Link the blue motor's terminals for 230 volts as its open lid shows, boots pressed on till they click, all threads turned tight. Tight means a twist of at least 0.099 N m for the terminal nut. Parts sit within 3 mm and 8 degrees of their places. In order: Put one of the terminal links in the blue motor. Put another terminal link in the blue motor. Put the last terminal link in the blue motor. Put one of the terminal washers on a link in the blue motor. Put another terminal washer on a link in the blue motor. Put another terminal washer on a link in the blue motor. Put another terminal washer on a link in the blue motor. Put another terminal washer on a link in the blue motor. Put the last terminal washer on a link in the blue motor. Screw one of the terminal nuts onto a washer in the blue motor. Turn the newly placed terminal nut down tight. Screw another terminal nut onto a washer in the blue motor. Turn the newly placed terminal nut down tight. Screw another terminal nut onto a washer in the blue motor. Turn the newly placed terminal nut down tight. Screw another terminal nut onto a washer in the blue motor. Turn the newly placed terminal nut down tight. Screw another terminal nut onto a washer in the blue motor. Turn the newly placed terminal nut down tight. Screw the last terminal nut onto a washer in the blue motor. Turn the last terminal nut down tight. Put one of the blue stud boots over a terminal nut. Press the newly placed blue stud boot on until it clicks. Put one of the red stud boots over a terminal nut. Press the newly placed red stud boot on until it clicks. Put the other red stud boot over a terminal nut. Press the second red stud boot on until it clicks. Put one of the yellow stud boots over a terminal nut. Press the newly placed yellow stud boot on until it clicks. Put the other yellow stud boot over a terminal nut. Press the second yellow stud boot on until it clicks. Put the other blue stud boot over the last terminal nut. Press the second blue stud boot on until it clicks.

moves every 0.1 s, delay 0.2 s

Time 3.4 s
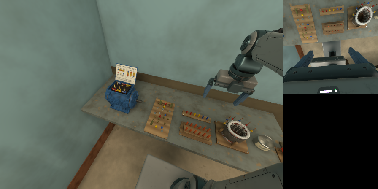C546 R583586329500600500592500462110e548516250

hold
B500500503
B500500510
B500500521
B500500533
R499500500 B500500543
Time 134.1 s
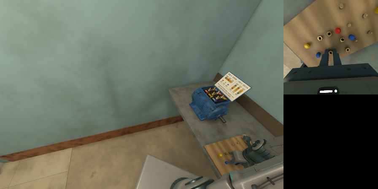C546 R635680291500600500598500480012e607539270

R498459527500496500500
R497457534500491501500
R496458539500484501500
R495460542500477500500e485491497
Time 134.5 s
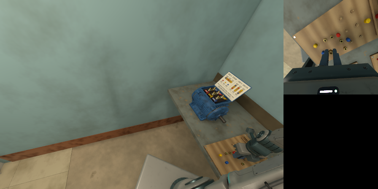C546 R634665299500600500599500484012e597532268

R495463544500468500500e490494498
R495465544500462500500
R495467546501457500500
R495468548501453500500
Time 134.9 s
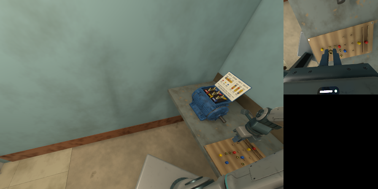C546 R632649317500600500598500521012e592529268

R495469549501448500500
R495471550500446500500
R494473550500444500500
R494475551501443500500
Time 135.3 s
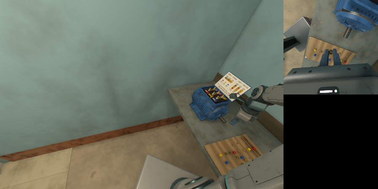C546 R629635336500600500562500579012e595531271

R494477552501443500500
R494479553501445500500
R494482555500447500500
R494486556500450500500
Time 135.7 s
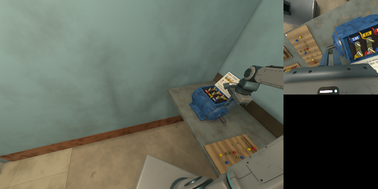C546 R627625357500600500486500599012e602539280

R493492556501454500500
R493498554501458500500
R494506547501465499500
R495513538501471499500
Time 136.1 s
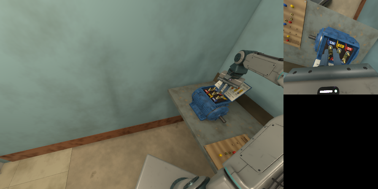C546 R624620383500600500421500562012e606553297

R497515526501479500500
R499512515500487500500
R500507506500494500500
hold
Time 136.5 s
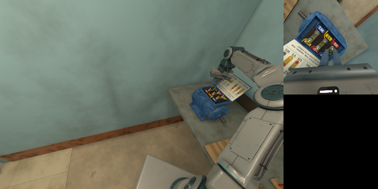C546 R622625394500600500406500535012e605563308

R500500500
hold
R500501500
R500502499
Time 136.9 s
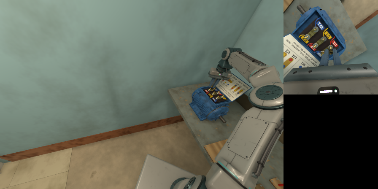C546 R622626395500600500405500532012e605564309

R500504499
R500505500
R500506500
R500506500
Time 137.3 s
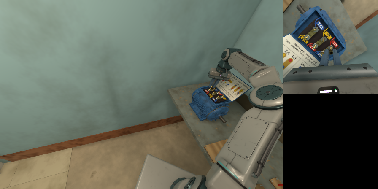C546 R622627395500600500405500532012e606564309

R500505500
R500506500
R500506500
R501505500
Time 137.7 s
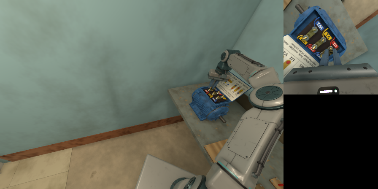C546 R622629395500600500405500532012e606565309

R500504500
R500505500
R500505500
R500503500
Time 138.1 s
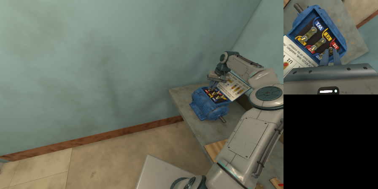C546 R622631395500600500405500532012e606565309

R501501500
hold
hold
R501501500500524499500e499498500
R500500500500547499500
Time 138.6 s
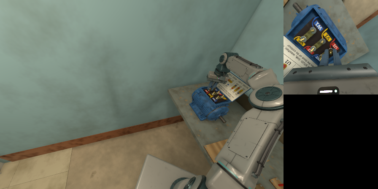C546 R622632395500600500405500532012e607565309

R500500500500559499500
R500500500500560500500
R501500500500561500500
R501500500500560500500
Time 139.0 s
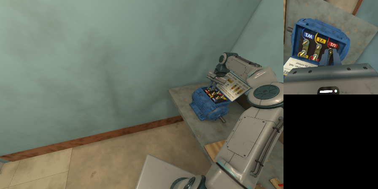C546 R622632395500600500452500588012e604563309

R501500500500560499500
R501500500500560499500e492496503
R501500500500561500500
R501501500500561500500
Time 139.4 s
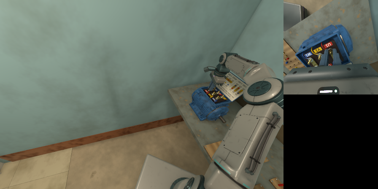C546 R622632395501600500535499594012e600560311

R501501500500560500500
R501501500500560500500
R501501500500560500500
R501501500500560500500
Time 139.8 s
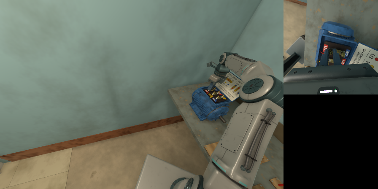C546 R622632395500600501594499535012e596558312

R501501500500561500500
R501501500500561500500
R501501500500560500500
R501501500500560500500
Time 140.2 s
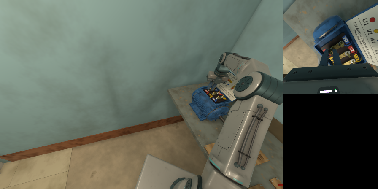C546 R622632395500600501582500443012e591557315

R501501500500560500500e492499504
R501501500500560500500
R501501500500560500500
R501501500500561499500
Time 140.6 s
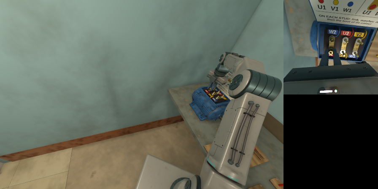C546 R622632395500600501522500402012e587556316

R501501500500561499500
R501501500500560500500
R501501500500560500500
R501501500500560500500
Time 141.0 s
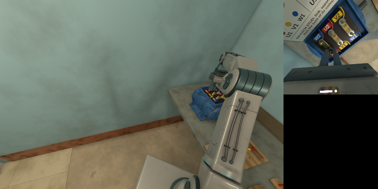C546 R622632395500600500440501420012e582556319

R501501500500561499500
R501501500500561499500
R501501500500560499500
R501501500500556500500e493501504
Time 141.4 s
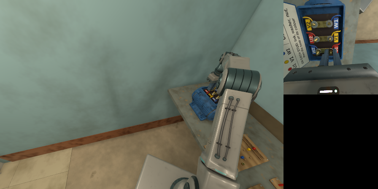C546 R622632395500600500400500493012e577556321

R501501500500537500500
hold
hold
hold
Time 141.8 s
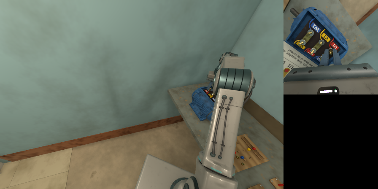C546 R622633395500600500411500545012e575557323

R501501500500500500510
hold
R501501500
hold
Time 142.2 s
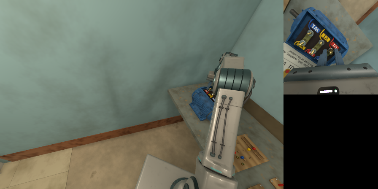C546 R622633395500600500411500546022e575557323

R500500500500486500500
R500500500500462500500
R500500500500444500500
R500500499500438500500
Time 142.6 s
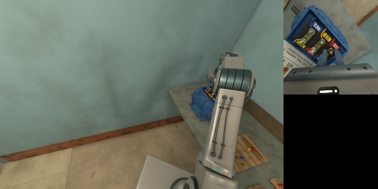C546 R622633395500600500401500513022e576557322

R500500500500437500500
R499500500500437500500
R499499500500437500500
R500499500500437500500
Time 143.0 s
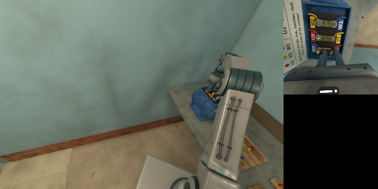C546 R622633395501600500420501440022e580556320

R500499500500436500500
R500500500500436500500
R500500500500437500500
R500500500499437500500e515503494
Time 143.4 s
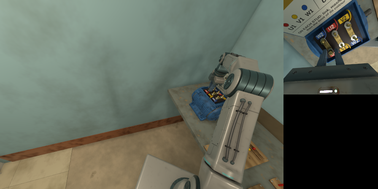C546 R622633395501600501498501400022e585556317

R500500500499437500500
R501500500500437500500
R500500500500437500500
R500500500500437500500
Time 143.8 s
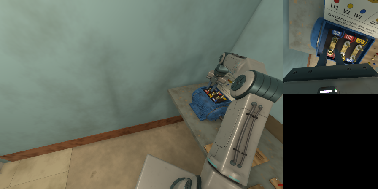C546 R622633395501600501583500445022e590557315

R499500500499437500500
R500500499499437500500
R500500500500437500500
R500500500500437500500
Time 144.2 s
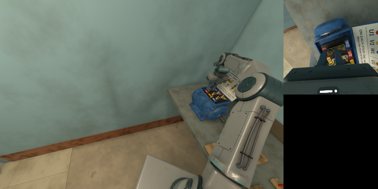C546 R622633395501600500595499530022e595558313

R500500500500436500500
R499500500500436500500
R500500500500437500500e513508495
R500500500500437500500
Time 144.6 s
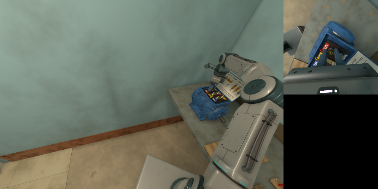C546 R622633395501600500545499589022e599560311

R501500500500437500500
R500499500500437500500
R499500500500437500500
R500501500500437500500
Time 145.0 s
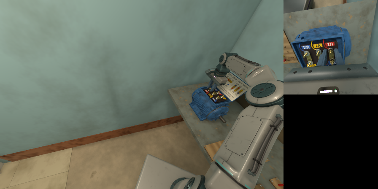C546 R622632395501600500449500586022e604563310

R500500500500450500478
R500500500500474500500
hold
hold
